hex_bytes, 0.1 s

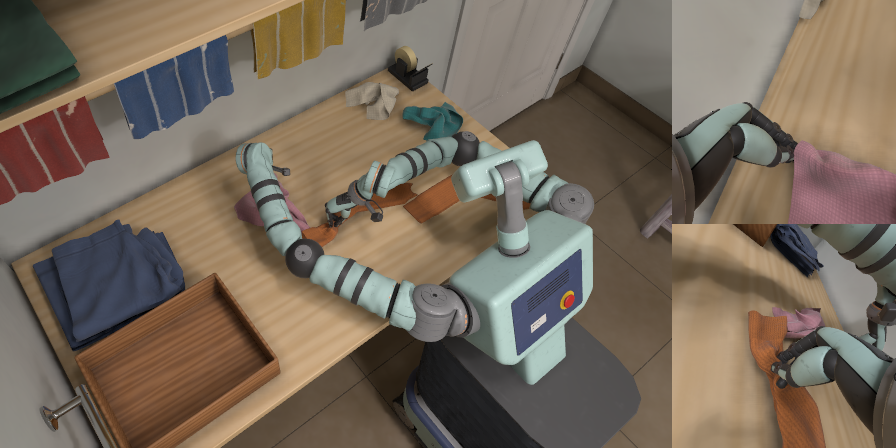R 22 1229 837, 0 100 0, -100 0 6, 0, tips 19 44 101, 19 55 108, 4 31 99. L -172 1229 1007, 0 100 2, 0 2 -100, 0, tips 11 -34 105, 18 -40 105, 4 -34 103. Base. Camera 2052, 1 83 56, 100 -2 0

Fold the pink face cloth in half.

800800800800800800FFF8008008008008008008008008008127EF7F9800800800FE4800800800800800800800800800800800800
